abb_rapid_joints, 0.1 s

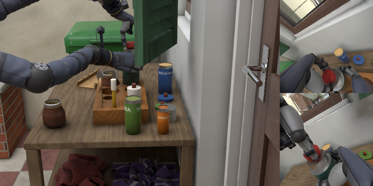R joints 66 -3 -79 66 10 -38 133, 656 241 881, 23 87 -44, 97 -26 0, 65, tips 15 6 125, 21 86 125, 4 86 125, -13 86 122, -27 83 109. L joints 114 34 -114 84 74 -78 86, 659 244 961, -1 0 -100, -82 -58 1, 35, tips 15 -18 124, 24 -67 125, 6 -68 125, -10 -43 56, -22 -42 51. Torso joints 585. Base. Camera 660 -1322 1321, 2 94 -35, 100 -3 -1
T_ROB_R: MoveAbsJ [66.2,-3.3,-78.9,66.4,9.9,-38.3,132.7], vmax, fine, tool0;
T_ROB_R: g_MoveTo 65.2;
T_ROB_R: Set_thumb [15.4,6.1,124.6];
T_ROB_R: Set_index [21.1,86.2,125.5];
T_ROB_R: Set_middle [4.2,86.4,125.4];
T_ROB_R: Set_ring [-12.6,86.2,121.6];
T_ROB_R: Set_little [-27.3,83.2,108.7];
T_ROB_L: MoveAbsJ [113.8,34.3,-114.3,83.9,73.7,-77.8,85.7], vmax, fine, tool0;
T_ROB_L: g_MoveTo 35.0;
T_ROB_L: Set_thumb [15.1,-17.7,124.3];
T_ROB_L: Set_index [23.6,-67.5,125.4];
T_ROB_L: Set_middle [5.7,-68.0,124.9];
T_ROB_L: Set_ring [-9.9,-43.0,56.2];
T_ROB_L: Set_little [-22.0,-42.2,50.8];
Set_torso [584.9];
Set_base [0.0,0.0,0.0];

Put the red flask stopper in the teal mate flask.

T_ROB_R: MoveAbsJ [66.2,-3.3,-78.9,66.3,10.1,-38.1,132.6], vmax, fine, tool0;
T_ROB_R: g_MoveTo 50.3;
T_ROB_R: Set_thumb [15.1,18.3,124.4];
T_ROB_R: Set_index [21.0,78.8,125.4];
T_ROB_R: Set_middle [4.2,82.6,125.1];
T_ROB_R: Set_ring [-12.4,84.7,121.6];
T_ROB_R: Set_little [-27.3,83.1,108.7];
T_ROB_L: MoveAbsJ [113.0,41.9,-112.3,87.4,76.5,-62.8,58.8], vmax, fine, tool0;
T_ROB_L: g_MoveTo 19.4;
T_ROB_L: Set_thumb [15.8,-33.3,121.5];
T_ROB_L: Set_index [22.5,-59.8,123.6];
T_ROB_L: Set_middle [5.7,-60.3,122.3];
T_ROB_L: Set_ring [-10.0,-42.8,56.0];
T_ROB_L: Set_little [-21.6,-42.3,50.8];
Set_base [0.1,0.0,0.0];
